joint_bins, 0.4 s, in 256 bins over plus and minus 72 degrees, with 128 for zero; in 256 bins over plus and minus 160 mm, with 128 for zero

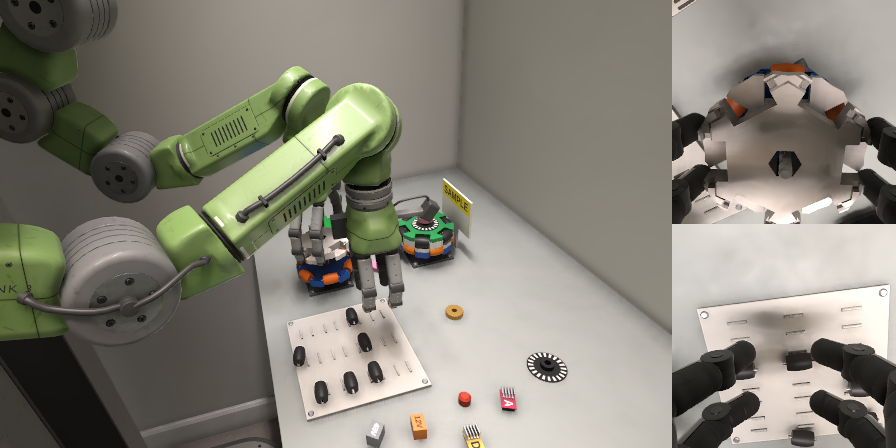R joints -21 -30 81 59 125 141 -119, 428 -67 99, 0 0 -100, -10 -100 0, 33, tips 18 -25 147, 18 25 147, -18 24 146, -18 -24 146. L joints -16 -41 75 78 120 148 16, 381 114 92, 0 0 -100, 50 87 0, 95, tips 18 57 148, 18 -55 147, -18 -55 147, -18 56 146. Torso joints 719. Base. Camera 293 -544 513, 15 85 -51, 97 -24 -10

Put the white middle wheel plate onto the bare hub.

128 128 128 128 128 128 128 67 128 128 128 128 128 128 128 128 128 128 128 128 128 131 122 130 131 124 132 162 128 128 128 128 128 128 128 128 128 128 128 128 128 128 128 128
